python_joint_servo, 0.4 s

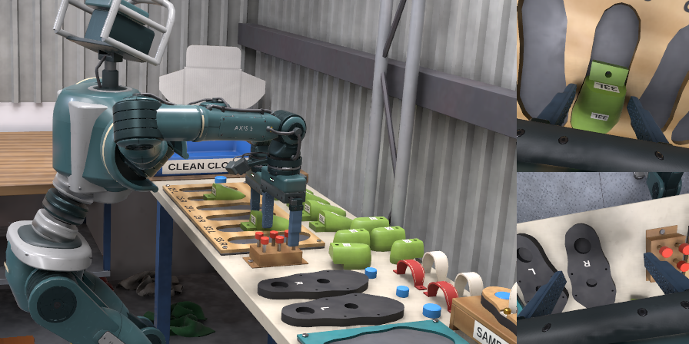R joints 46 122 -44 121 112 -84 7, 250 -481 115, 1 0 -100, 1 100 0, 110. L joints 89 -14 -86 78 87 -94 88, 356 -166 37, 1 0 -100, 8 100 0, 73. Torso joints 254. Base. Camera -469 -1900 633, 41 88 -24, 91 -41 5
right.servo_j([0.810, 2.130, -0.776, 2.113, 1.954, -1.469, 0.126])
right.gripper.move(0.110)
left.servo_j([1.545, -0.248, -1.496, 1.368, 1.517, -1.648, 1.533])
left.gripper.move(0.073)
torso.move(0.254)
base.move(0.000, 0.000, 0.000)

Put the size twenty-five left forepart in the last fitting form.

right.servo_j([0.809, 2.129, -0.778, 2.114, 1.952, -1.466, 0.127])
left.servo_j([1.624, -0.155, -1.434, 1.348, 1.581, -1.709, 1.427])
left.gripper.move(0.065)
torso.move(0.255)
